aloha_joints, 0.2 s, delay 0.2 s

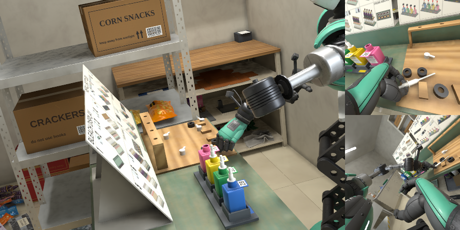R joints -27 12 -2 139 95 -79 15, 197 -5 183, -59 80 -1, 80 59 -1, 51, tips 15 14 124, 24 80 126, 6 80 125, -10 40 66, -21 39 60. L joints 85 45 -109 119 29 -89 154, 480 157 30, 35 -20 -92, -50 -87 0, 1, tips 16 -35 124, 17 -57 126, 6 -44 70, -10 -40 62, -21 -39 56. Torso joints 254. Base. Camera 68 1492 707, 38 -86 -34, -92 -34 -17
[1.488, 0.789, -1.901, 2.080, 0.514, -1.561, 2.685, 0.01, 0.016, -0.035, 0.124, 0.017, -0.057, 0.126, 0.006, -0.044, 0.070, -0.010, -0.040, 0.062, -0.021, -0.039, 0.056, -0.475, 0.207, -0.037, 2.430, 1.662, -1.384, 0.257, 0.53, 0.015, 0.014, 0.124, 0.024, 0.080, 0.126, 0.006, 0.080, 0.125, -0.010, 0.040, 0.066, -0.021, 0.039, 0.060, 0.254, 0.000, 0.000, 0.000]

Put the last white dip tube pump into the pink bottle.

[1.607, 0.873, -1.840, 2.124, 0.704, -1.554, 2.379, 0.00, 0.016, -0.050, 0.118, 0.019, -0.040, 0.119, 0.006, -0.044, 0.065, -0.010, -0.041, 0.057, -0.021, -0.041, 0.053, -0.475, 0.206, -0.038, 2.430, 1.661, -1.384, 0.257, 0.53, 0.015, 0.013, 0.124, 0.024, 0.080, 0.126, 0.006, 0.079, 0.125, -0.010, 0.040, 0.066, -0.021, 0.039, 0.060, 0.254, 0.000, 0.000, 0.000]
